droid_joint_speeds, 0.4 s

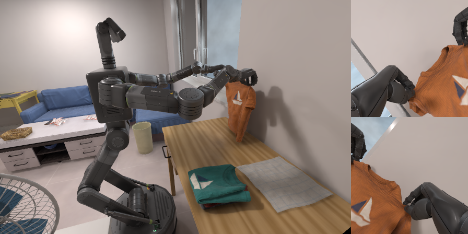R joints 80 30 -68 72 35 -32 40, 742 -121 1154, 62 20 -75, 72 23 66, 0, tips 15 41 124, 25 50 125, 2 48 126, -12 47 122, -27 49 110. L joints 73 27 -54 70 40 -35 23, 744 126 1155, 62 -23 -75, -71 26 -66, 0, tips 15 -39 124, 21 -49 125, 5 -49 125, -12 -47 122, -27 -49 110. Torso joints 338. Base. Camera 133 -915 1362, 19 90 -39, 97 -23 -7

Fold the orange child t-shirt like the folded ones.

[-0.22, 0.09, 0.07, 0.25, -0.25, -0.07, 0.16, 1.00, 0.000, 0.000, 0.000, 0.000, 0.000, 0.000, 0.000, 0.000, 0.000, 0.000, 0.000, 0.000, 0.000, 0.000, 0.000, -0.23, 0.09, 0.05, 0.25, -0.21, -0.04, 0.16, 0.99, 0.000, 0.000, 0.000, 0.000, 0.000, 0.000, 0.000, 0.000, 0.000, 0.000, 0.000, 0.000, 0.000, 0.000, 0.000, 0.000, 0.000, 0.000, 0.000]
